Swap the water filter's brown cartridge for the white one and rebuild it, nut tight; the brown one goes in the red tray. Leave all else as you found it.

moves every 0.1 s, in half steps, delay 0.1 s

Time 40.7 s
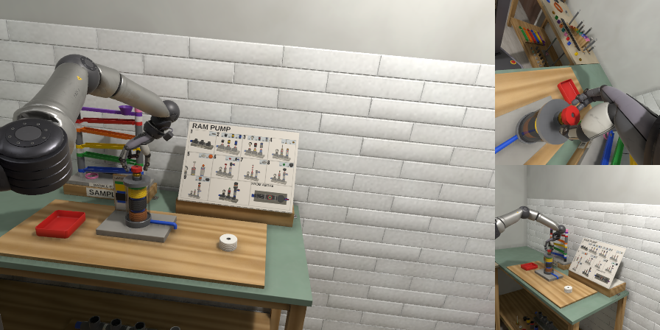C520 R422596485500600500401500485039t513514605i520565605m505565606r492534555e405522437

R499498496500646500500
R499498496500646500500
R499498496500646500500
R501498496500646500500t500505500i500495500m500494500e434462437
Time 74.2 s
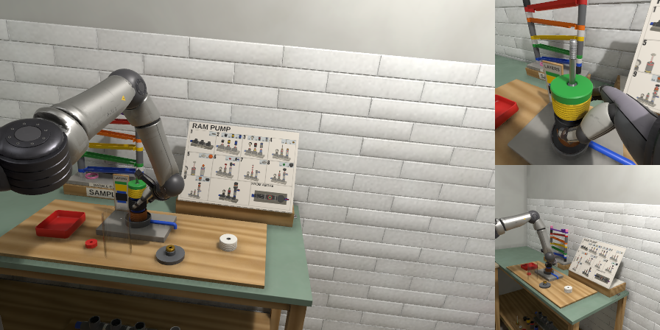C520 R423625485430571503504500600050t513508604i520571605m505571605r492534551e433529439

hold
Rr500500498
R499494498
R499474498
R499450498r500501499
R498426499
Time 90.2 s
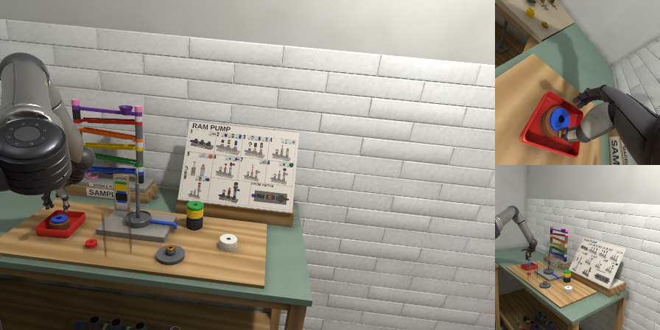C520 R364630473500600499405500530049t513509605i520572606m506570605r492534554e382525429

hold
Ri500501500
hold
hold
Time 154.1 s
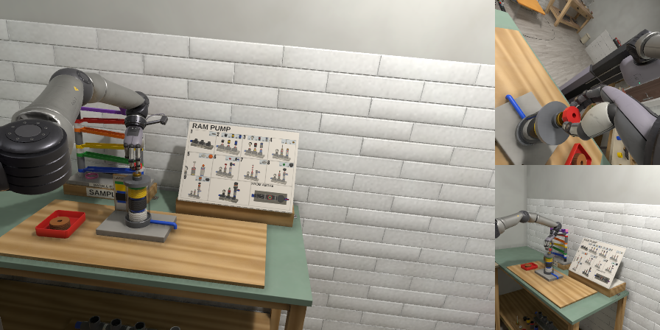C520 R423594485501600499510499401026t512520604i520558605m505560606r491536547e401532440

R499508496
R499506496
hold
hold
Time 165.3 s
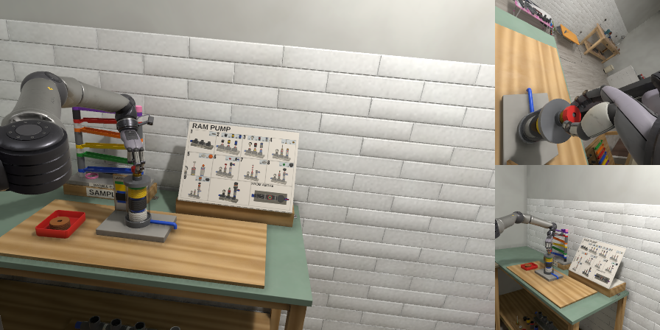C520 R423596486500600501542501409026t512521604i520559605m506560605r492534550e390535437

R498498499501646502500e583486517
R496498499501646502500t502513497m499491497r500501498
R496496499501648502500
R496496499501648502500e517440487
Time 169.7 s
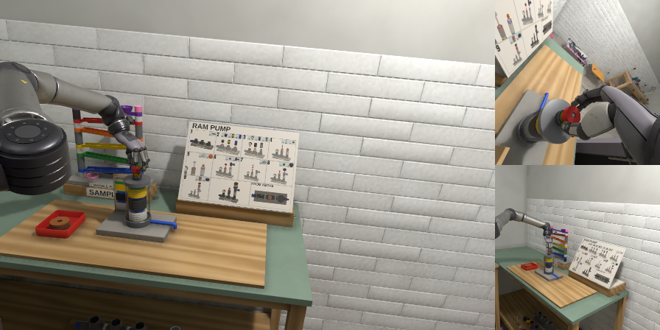C520 R422596486500600500590500456029t513520604i520561605m505561605r492534555e376530427

R499498498500542500500t501513497i499494499m500491498
R500498500501590502500i499494499r500500498
R500498500501628502500t501509498i499496499m500493498r500500498
R499498498500642500500r500500498
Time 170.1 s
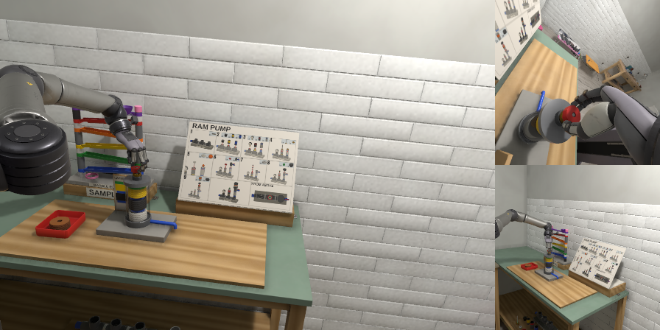C520 R422596486500600500577500437027t513521604i520560605m505561606r492534552e380532431

R498498499500646500500t501510497i499495499m500492497r500500498
R498498499500646500500t502512497i499494499m500491497r500500498
R498498499501646502500t501513497i499493499m499490497r500501498e586488521
R498498499501646502500
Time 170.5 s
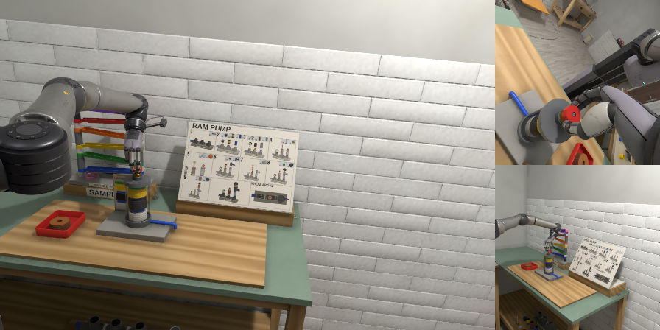C520 R423596486501600501501501400027t513521604i520560605m506561605r492534549e398537440

R496498499501648502500r500501499e545448497
R494498500501648502500r500501499
R494498502501648502500
R494498502501648502500
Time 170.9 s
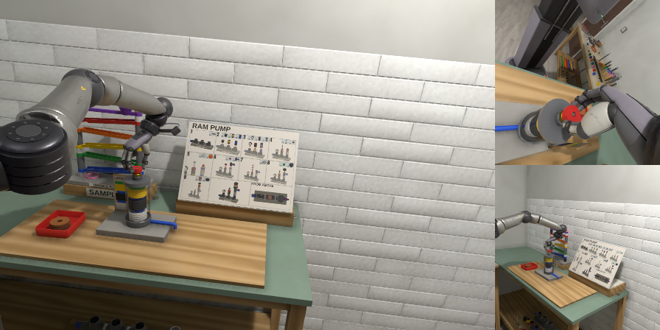C520 R423596485501600500423500436026t514521604i520560605m505560605r492535548e407530441

R494498502502648499500
R497498503502648499500
R497498503502648499500t498515496m500493498r499501499
R497498503500648500500
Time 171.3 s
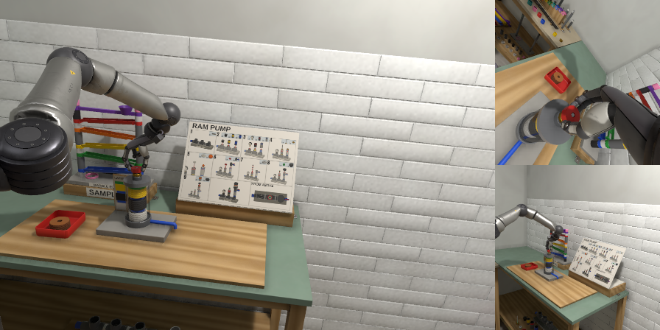C520 R423596485500600500402500521026t515520605i520559605m505559605r492536547e402519435

R499498502500648500500
R499498502500648500500e419466436
R501498502501646498500e451446430
R501498502501642498500t499515496i500497499m500495498e493430434
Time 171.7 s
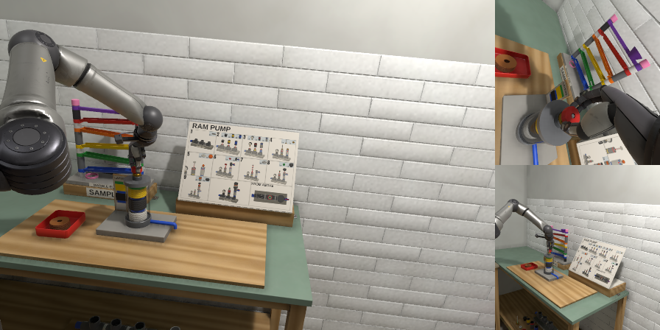C520 R422596485499600499455500589027t514519605i519557605m505558605r491537546e389513426

R500498500501610498500t500507499i500499500m500498500e516438450
R500498500501568498500t501500500i500501500m500501500
R502498499499528498500t502498500i500502500m500502500e520478489
R500498500499502498500t502498500i500504500m500503500
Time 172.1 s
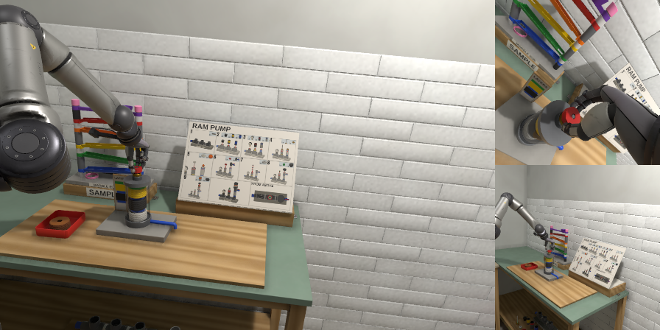C520 R422596486499600501523500597028t512517605i520558605m505559605r491537546e389503417

R499498498499460498500t502497500i500505500m500504500e521498511
R499498498499412498500t501497500i500505500m500504500r500499503
R499498498499374498500t500498500m500503500r501498505
R501498498502358499500i500502500m500502500r501498506
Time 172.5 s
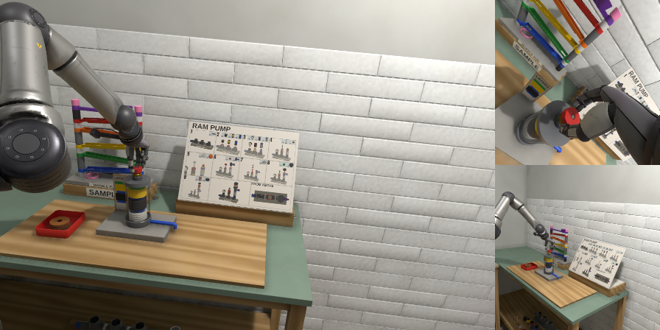C520 R422596486500600500505500600036t514514605i520563605m505563605r491536547e393502418

R501500498502354499500t499500500r500499505
R501500496500354500500r500499504
R499500496500354500500t499501500
R499498496500354500500e543568555
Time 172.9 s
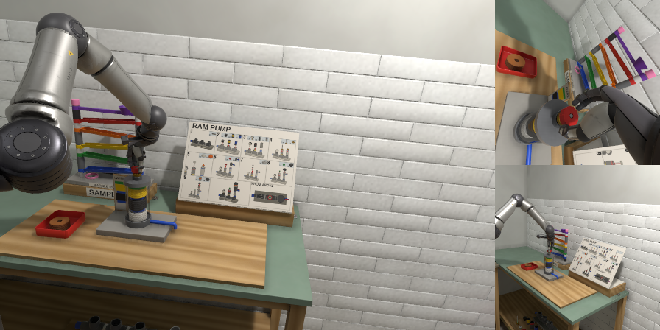C520 R422596486500600501426500567039t513513605i520564605m505565605r491534554e408505427

R499498496500354500500r500500501
R499498496498354499500
R499498496498354499500
R499498496500354500500
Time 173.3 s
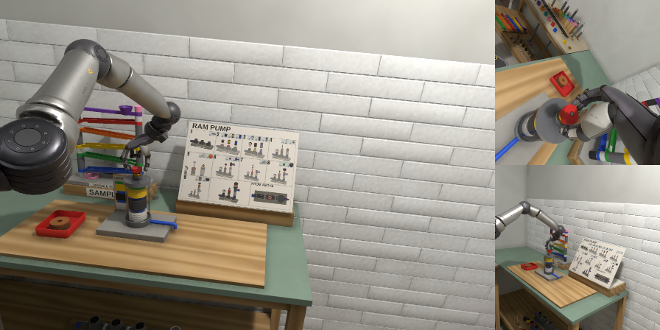C520 R422596486500600501401500484039t512513605i520564605m505565605r492534555e414517436

R498498499500356500500
R498498499500356500500
R498498499500356500500
R497498497500354500500e416524493
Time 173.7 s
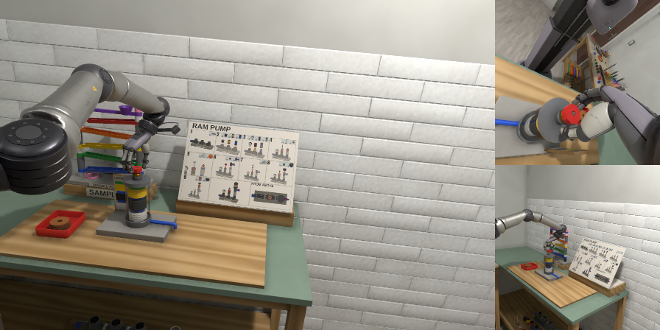C520 R423596486500600501451501413039t512514605i520564605m505565605r492534555e412529441

R497498497500354500500e380520478
R497496497499354498500t500502500i500499501m500498500e359516458
R498494499500354500500t500505500i500496501m500495500e361504441
R499494498500354500500t500505500
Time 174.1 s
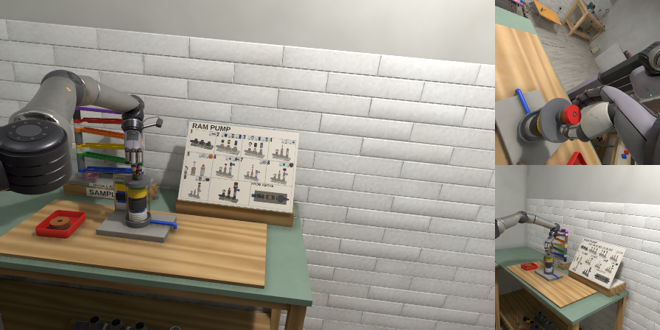C520 R422597486500600500537500407038t512514605i520564605m505565605r492534555e393533438

R501494498500388500500t500505500i500494500m500499500
R499494498501436498500t500501499i500497499m500499499
R500498500t500505499i500496499m500497499r500500499
Rt501510498i499494499m500494499r500500497
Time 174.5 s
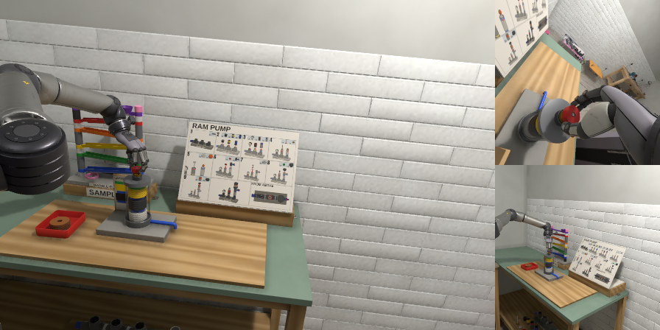C520 R422596486500600500588500453030t513519605i520561606m505562605r492534555e377531428

Rt501508499i500495499m500495499
R499498498500502500500t501508498i499495499m500495499
R499498498501536502500t501508498r500500498
R499500498501584502500t501511497i499493498m500493498r500500498
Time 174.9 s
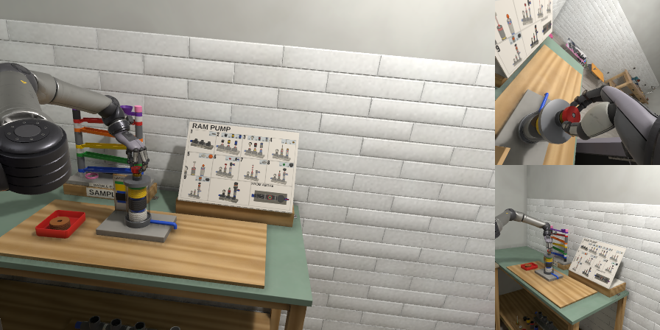C520 R422596486500600500589500455027t513520604i520559605m505561605r492534553e376531427

R498500499501626502500t501511498r500500498
R498500499500642500500r500500498
R498498499500646500500t501512498i499492499m500492498r500500498
R498498499500646500500t501513497m500491498r500501498
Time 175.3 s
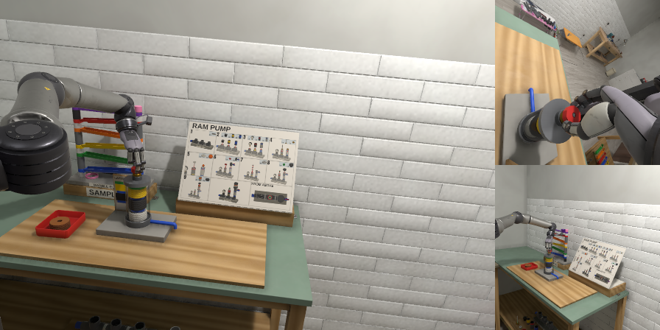C520 R423596486500600501546501411027t512521604i520559605m505561605r492534550e389536436

R498498499501646502500t501514496i499491498r500501498e589490524
R496500499501646502500m500490497e571468510
R496500499501648502500r500501499
R494500502501648502500r500501499
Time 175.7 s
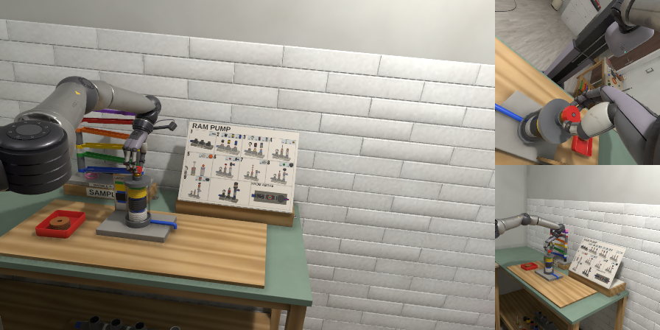C520 R423596486501600501460501408026t513521604i521559605m505561605r492535548e404535441

R494498502501648502500
R495498503501648502500
R497500503500648500500
R497498503502648499500
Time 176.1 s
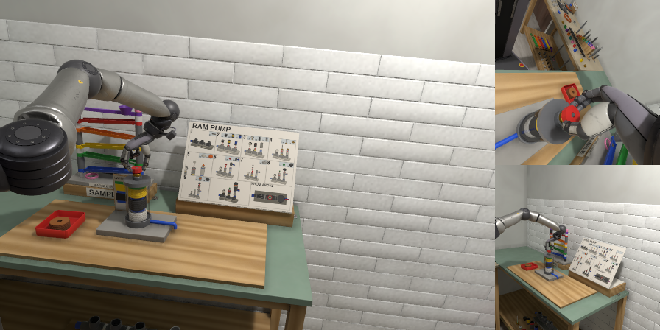C520 R423596485500600500403500474026t514520604i521558605m506560605r492536547e406525439

R497498503502648499500m499493498r500501500
R497498503502648499500
R499500502500648500500
R499500502499648498500i499494499m500495498e419464436
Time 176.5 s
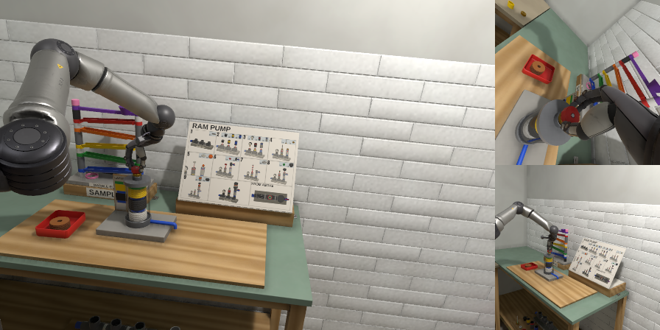C520 R422596485499600500419499559026t514519604i520557605m505558605r492536547e396516431

R501500502499646498500e451446432
R502500501499644498500t500516496i499496499e491428434
R502498499501616498500t500508499i499498500m500498500e512438449
R502498499501572498500t501500500i500501500m499500500
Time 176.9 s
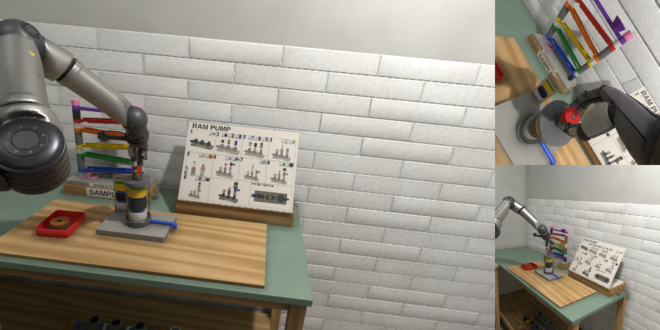C520 R422596486499600500495500600026t512518604i520556605m505558605r492537547e387507421

Rt501498500i500502500m500501500
R499498498499504498500t501498500i500503500m500503500
R499500496499464498500t501497500i500504500m500504500
R499500498499416498500t501497500i500506500m500505500r500499502
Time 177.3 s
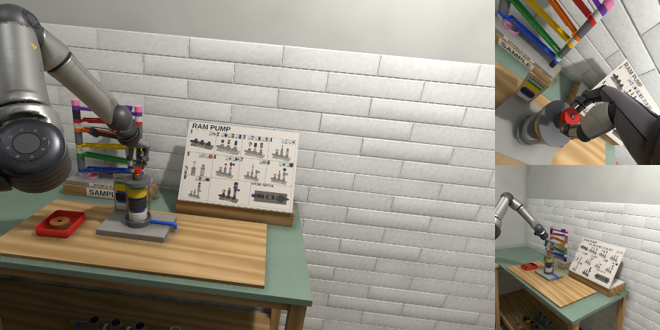C520 R422596486499600501526500597031t512515604i520558605m505559605r492537547e389503417

R499500498499378498500t500498500i500505500r500498505
R500498500502358499500r500498506
R501498498502354499500t500501500i500502500m500501500r500499505
R501498496500354500500r500499504
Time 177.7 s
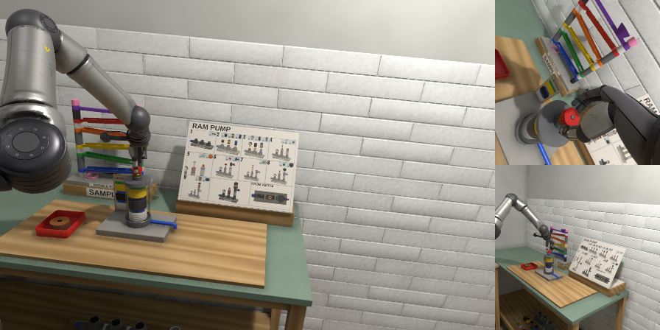C520 R422596486500600500465500594039t513513604i520564605m505564605r492535551e397504423

R499498496500354500500
R499498496500354500500
R499498496500354500500
R501498496500354500500
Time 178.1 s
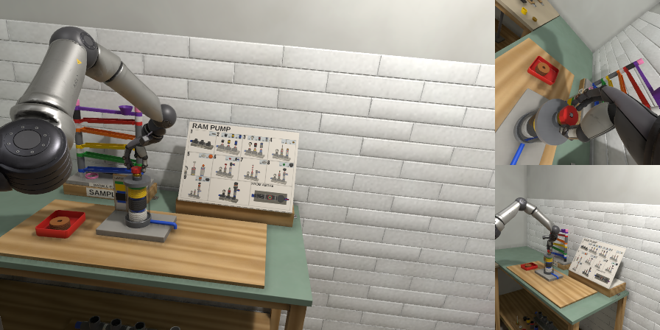C520 R422596486500600501405500530039t513514604i520565605m505565605r492534555e410511432

R499498496500354500500
R499498498499356498500
R498498499499356498500
R498498499499356498500
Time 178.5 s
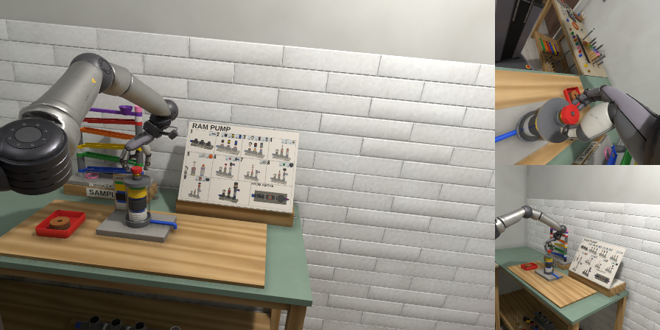C520 R423596486500600501417500444039t513514604i520565605m505565605r492534555e413524439

R497498497500354500500
R497498497500354500500e424522495
R497498497500354500500e391514479
R497498497499354498500t499501500i500499500e364516461
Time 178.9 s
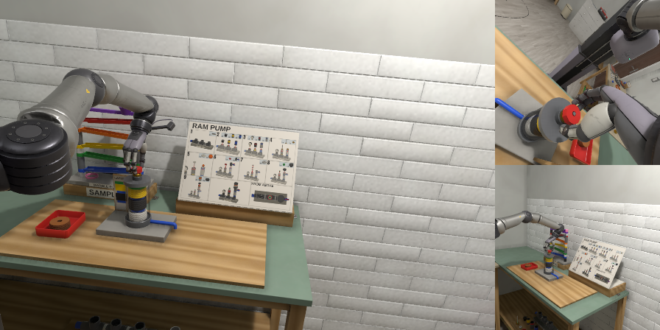C520 R423597486500600501491501400039t513514604i520565605m505565605r492534555e406532441

R498496499499354498500t499505500i500495500m500496500
R498494499500354500500e376482431
R501492498500384500500t500505500i500495500m500496500
R501494498499432498500t500504500i499500500m500501500
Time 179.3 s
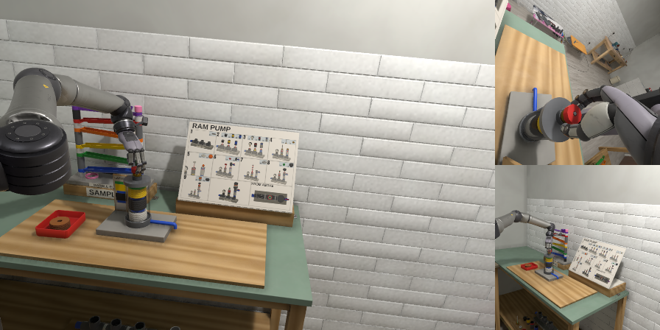C520 R422597486499600500572501431033t512517604i520562605m505563605r492534555e383532432

Ri499498500m500499500
Rt501507498i499496499m500496499r500500498
Rt501512497i500493498m500493498
Rt501509498i500495499m500495499r500500497
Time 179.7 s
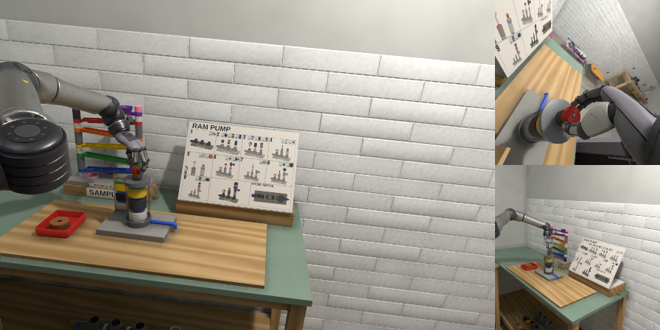C520 R422596486500600500589500455029t512520604i519561605m505562605r492534555e377530428

R499498498502528501500t502514496i499493499m500493498
R499500498502570501500t502517495i499493498m500491497r500500498
R499500498501608502500t502517495i499492498r500500498
R499500498501626502500t502519494i499489497m500488496r500500498
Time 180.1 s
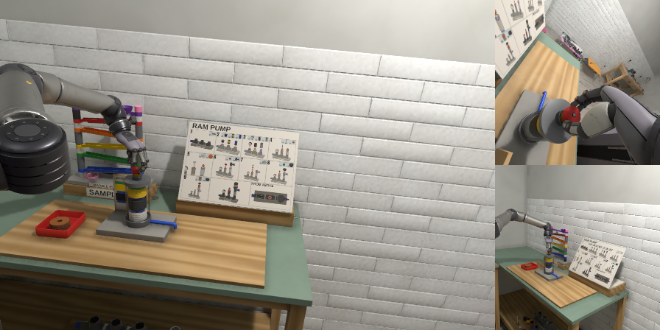C520 R422596486500600501581501441026t513522604i520559605m505561605r492534552e380531430

R498498499500632500500t502520493r500500498
R498498499500632500500t502523492i498487497m500486496r500500498
R498500499499632502500t502524492r500501498
R498498499501630502500
